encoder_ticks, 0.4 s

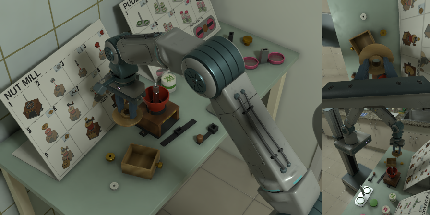R joints -10 37 -12 84 9 61 75, 637 20 192, -1 0 -100, 98 18 0, 35. Torso joints 546. Camera -113 550 1095, 54 -47 -70, -67 -74 -1
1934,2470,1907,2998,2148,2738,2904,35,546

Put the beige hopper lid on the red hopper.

2037,2512,1899,2872,2153,2822,2809,25,546
